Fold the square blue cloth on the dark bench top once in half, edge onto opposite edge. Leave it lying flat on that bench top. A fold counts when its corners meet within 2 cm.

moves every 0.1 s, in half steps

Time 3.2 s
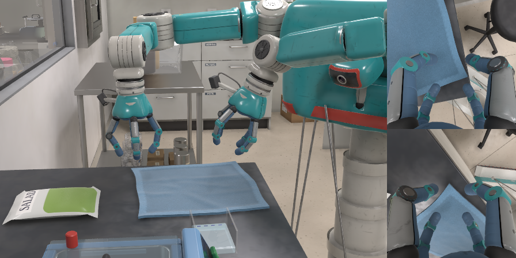C517 R467587493504600497598497517054t500466623i534500623m500534623r466500623e475530566 L520585497458591505446471579058t500536623i535500623m500465623r465500623e591519442

R502516498 L488516504
R500532498 L480530505502500500500
R500536500 L482538505
R500534500 L488538502
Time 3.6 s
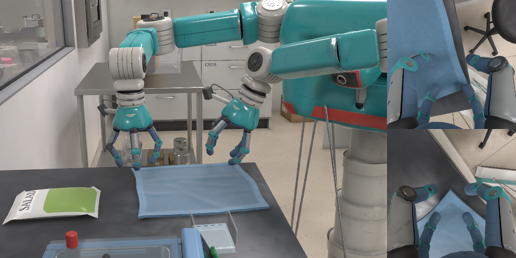C517 R467594492504600497598496517054t500466623i534500623m500534623r466500623e475533565 L516592497458591506446470578058t500536623i535500623m500465623r465500623e589524445

R502526500 L494530502
R502518500500500498500 L496522502
R502510502 L498512502
hold
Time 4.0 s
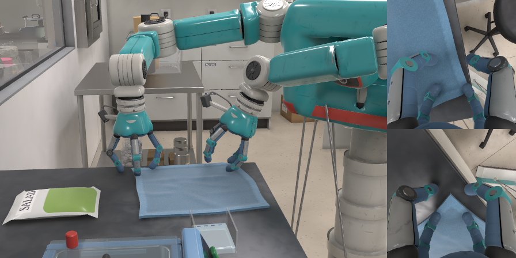C517 R467596492504600497598496517054t500466623i534500623m500534623r466500623e476535565 L515595498458591506446470578056t500536623i535500623m500466622r466500622e589527446

R502508502 Lm500497501r497500501
Ri500500501 L500506500
R502506502m500500501r500500501 L500504500m500496502
Lm500495502r496500502
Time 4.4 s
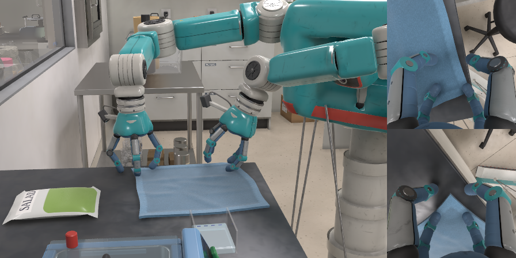C517 R467596492504600497598496517054t500466623i534500623m500534623r466500623e476535565 L515595498458591506446470578056t500536623i535500623m500467622r466500622e588527446

R502504502 Lr495500502
Lm500494502
Rm500501500
Rr499500500 Lm500493502r494500501
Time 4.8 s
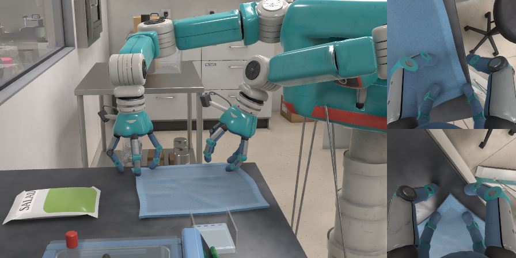C517 R468596492504600497598496517054t500466623i534500623m500533623r466500623e476535565 L515595498458591506446470578057t500536623i535500623m500466623r466500623e588527446

Rt500501500
Lm500492502r493500501
Rt500506500i495500500m500495500r505500500 L502506500t500494500i495500500m500502501r503500501
L504506500m500504500r504500500
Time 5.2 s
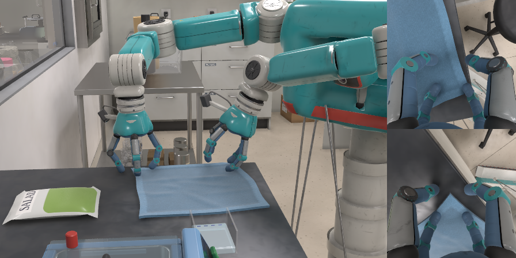C517 R468596492505600497598496517050t500469623i532500623m500532623r468500623e476535565 L515595498458591506446470578053t500533623i534500623m500467623r467500623e588527446

R504504500t500505500m500495500r505500500 L506508498t500494500i495500500m500505500r505500500
R504504500t500505500i495500500m500495500r505500500 Lt500494500i495500500m500505500r505500500
R504504500t500505500i495500500m500495500r505500500 L504506496t500494500i495500500m500504501r504500501
R506504500t500505500i495500500m500495500r505500500 L504506496t500494500i495500500m500503501r503500501
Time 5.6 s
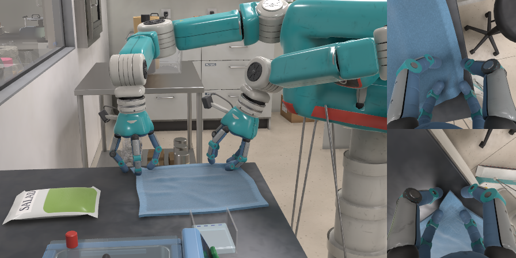C517 R468596491505600497598496517040t500474623i527500623m500527623r473500623e476535564 L516596497458591506446470578039t500527623i529500623m500474622r474500622e589527446

R506504498t500505500i495500500m500495500r505500500 L506504496t500494500i495500500m500503501r503500501
Rt500505500i495500500m500495500r505500500 L506504498t500494500i495500500m500503501r503500501
R504504500t500505500i495500500m500496500r505500500 L504506498t500494500i495500500m500503501r503500501
R506504500t500505500i495500500m500496500r505500500 L504506498t500494500i495500500m500503501r503500501
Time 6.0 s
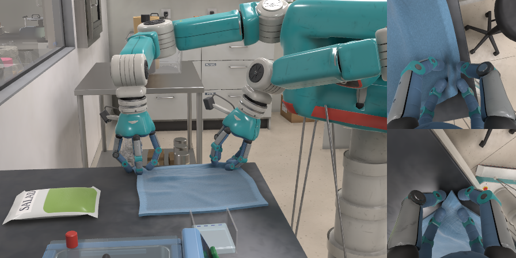C517 R469596491505600497598496517027t500481623i521500623m500521623r479500623e476535564 L517596496458591506446470578024t500519623i522500623m500481622r481500622e589527445

Rt500505500i495500500m500496500r504500500 L506506496t500494500i495500500m500503501r503500501
R504504500t500505500i495500500m500496500r504500500 Lt500494500i495500500m500502501r503500501
R504504498t500505500i495500500m500496500r504500500 L506504498t500494500i495500500m500502501r503500501
R504504500t500505500i495500500m500496501r504500501 L506506498t500494499i495500500m500502501r503500501
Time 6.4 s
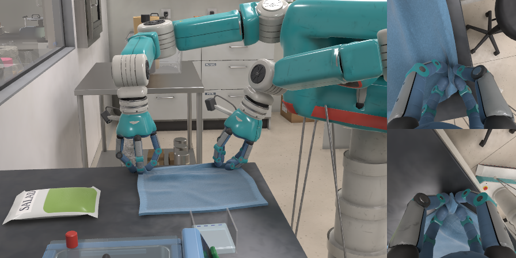C517 R469596490505600497598496517017t500487623i516500623m500517623r484500622e476535564 L518597496458591506446470578012t500512624i517500623m500487622r487500622e590527444

R506504500t500505500i495500500m500496501r503500501 L504506496t500494499i495500500m500502501r503500501
Rt500505500i495500500m500496501r504500501 L506508496t500494499i495500500m500502501r503500501
R504506498t500505500i494500500m500495500r505500500 L506508496t500494499i494500500m500503501r504500501
R504506498t500506499i494500499m500495500r505500500 L506510496t500498499i494500500m500503501r505500501
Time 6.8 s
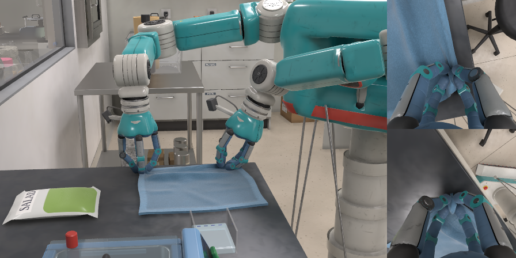C517 R470596490505600497598496517011t500490624i513500624m500514624r487500624e476535563 L518597495457590506446469578009t500511625i513500624m500488623r489500624e590527443

R504506500t500507499i493500499m500499500r506500500 L506510496i493500499m500499500r499500500
R504506498t500503498i492500498m500499499r506500499 L506510496i492500498r499500499
R506506498t500510494i487500493m500488494r511500494 L506510496i491500498
R504506500t500522486i471500480m500471482r526500482 Li491500500
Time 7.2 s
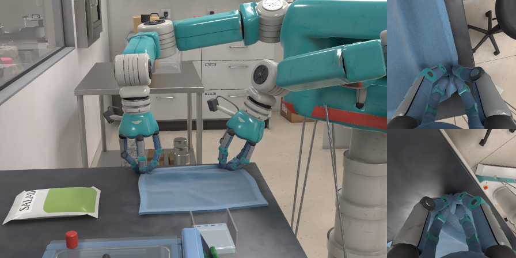C517 R471596489505600497598496517010t500491624i512500625m500514624r490500624e476535563 L519597495458590506446469578010t500511624i509500625m500488622r489500623e591527442

R502504502t500530476i461500464m500460467r537500466 Li491500501m500498502
Rt500532474i459500460m500459463r538500463 Li490500499m500498501
Ri460500461m500461464 L504508498t500487492i478500484m500515492r516500491
Rt500530475r537500464 Lt500476484i465500466m500529479r530500478
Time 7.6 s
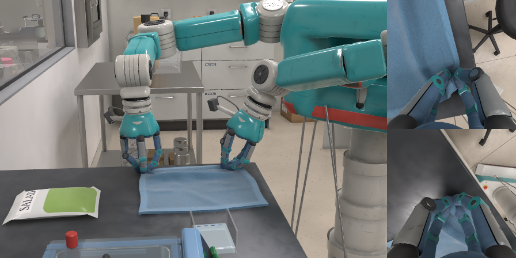C517 R471596489505600497598495518005t500493623i509500624m500512623r491500622e476535563 L519597495457590506446469578004t500506622i505500626m500489622r488500622e591527442

Lt500472476i460500451m500536467r538500465
Lt500475479i460500454m500534469r537500467
Li460500456
R498498500 L504502498r536500468
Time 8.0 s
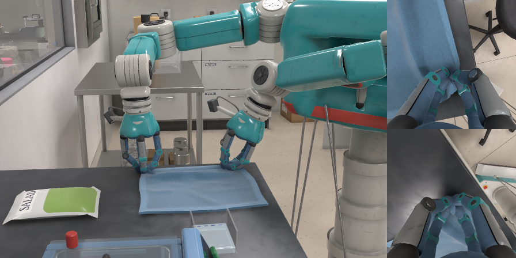C517 R471596489505600497598495518005t500493623i509500624m500512623r491500622e476535563 L519597495457590506446469578000t500504621i505500625m500490621r490500621e591528442

R500482492502500502500 L506488492498500496500
R503464484502500504500 L506474486496500492500
R503452476 L509462482496500492500
R503454474500502504500 L509460480496500494500
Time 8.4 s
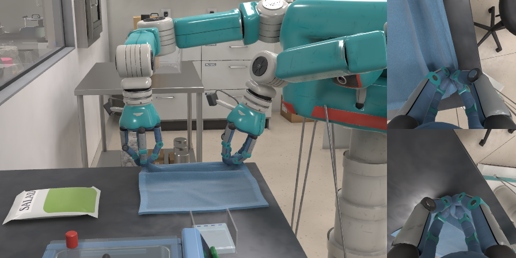C517 R472591486504600498598496518005t500493623i509500624m500512623r491500622e476533560 L519593492461592504445473579000t500504621i505500625m500490621r490500621e591524441

R503470482 L506474488498500496500
hold
R498494502500500500500
hold
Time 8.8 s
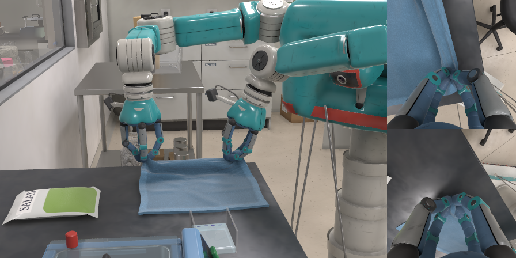C517 R472587484503600498598497517005t500493623i509500624m500512623r491500622e476531557 L520590490462593503444474579000t500504621i505500625m500490621r490500621e592522440

hold
R500484488500500502500 L506486492498500496500
R503472474 L511476480496500492500
R508468454502500504500 L513472464496500490500
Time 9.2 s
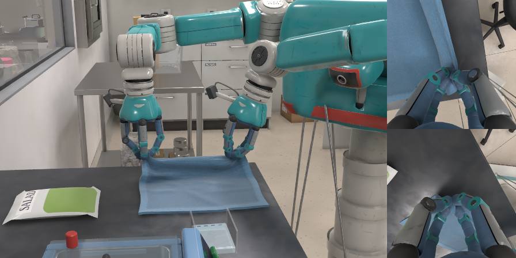C517 R473584480503600498598498518005t500493623i509500624m500512623r491500622e477530554 L521587487466594502443478579000t500504621i505500625m500490621r490500621e592520440

R510472440 L516474453496500490500
R512484430 L520484445496500492500
R512498430500502504500 L522496443496500492500
R512514432 L520510443496500490500
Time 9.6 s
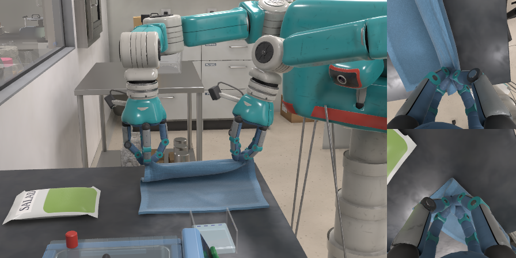C517 R477583465501600499598499518005t500493623i509500624m500512623r491500622e482530540 L524585474471596499442483579000t500503620i505500625m500490621r490500621e597518434

R510524436 L520518445496500490500
R508528448500500504500 L518522457496500490500t500477480
R503528464 L513524468496500490500
R499524480500502504500 L511522484498500492500
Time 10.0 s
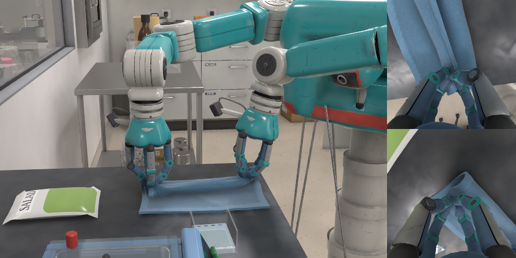C517 R479590455501600500598499518005t500493623i509500624m500512623r491500622e489532528 L526591465477597497440488580000t500503620i505500625m500490621r490500621e599520431

R496518490 L508516494498500494500
R496508496 L508508498
hold
L506500504500500496500
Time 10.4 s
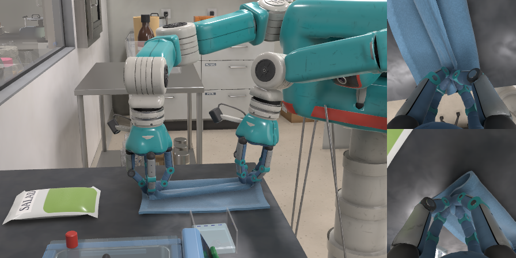C517 R479592454500600500598500517005t500493623i509500624m500512623r491500622e491534526 L526593464478597496440490579000t500503620i505500625m500490621r490500621e599521431

L506498504
hold
R494494504 L506496502500500500500
R494482508 L506486508502500502500
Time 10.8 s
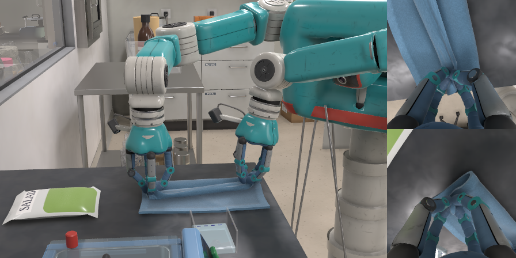C517 R479592454500600500598500517005t500493623i509500624m500512623r491500622e491534526 L526592464478597496440490579000t500503620i505500625m500490621r490500621e599521431

R491468516 L505472516502502504500
R489452532498502500500 L503456528502502506500
R484444547 L499450540504502506500
R480452561 L492458554504500506500
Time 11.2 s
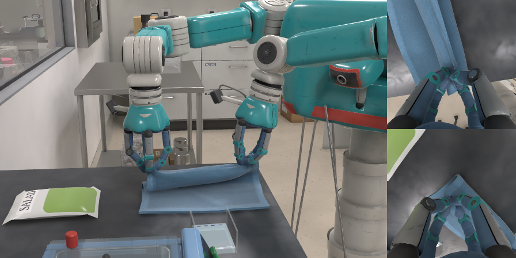C517 R477583462500600499599500517005t500493623i509500624m500512623r491500622e486530533 L525584470473596498441485579000t500503620i505500625m500490621r490500621e599517431

R478468569500500500500 L490474562504500506500
R479488573500500498500 L492494564504502506500
R481502571 L494510562504502506500
R486510556498502500500 L498514548504502506500
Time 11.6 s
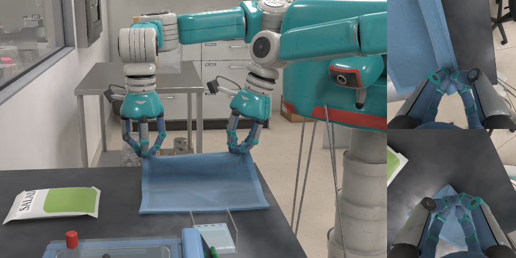C517 R474581475502600499598499518005t500493623i509500624m500512623r491500622e479529548 L522583482468595501442480579000t500503620i505500625m500490621r490500621e595517437

R491508536 L501512534504502506500
R495502518
L506500508
R496496502500500500500
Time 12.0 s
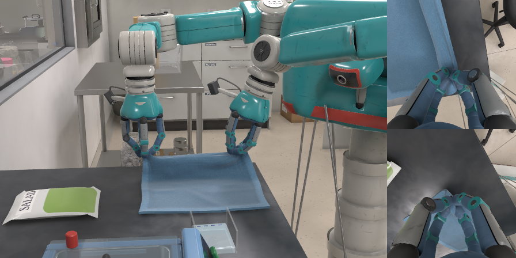C517 R474583480502600498598498517005t500493623i509500624m500512623r491500622e477529553 L521585486465594502444477579000t500503620i505500625m500490621r490500621e594519438

hold
hold
R503490484 L509490484498500496500
R507486464500502502500 L513486464496500492500
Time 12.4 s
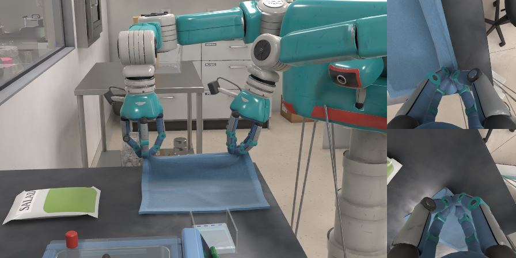C517 R474583477502600498598498518005t500493623i509500624m500512623r491500622e478530551 L522584483467594501443479579000t500503620i505500625m500490621r490500621e594518437

R510492448 L518490449496498490500
R512502440 L520498441496498490500
R512510440502500504500 L522508437496500490500
R510518442 L522518437496500492500
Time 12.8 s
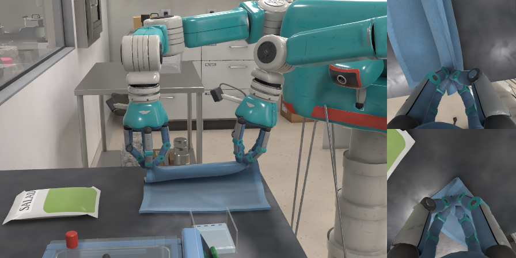C517 R477585464502600500598499518005t500493623i509500624m500512623r491500622e482530539 L525585470473596499441484579000t500503620i505500625m500490621r490500621e598517432

R508526450500502504500 L520526447496500492500
R505530462 L515530461496500490500
R501524478 L511526476496500490500
R496516490500500504500 L510520490498500492500
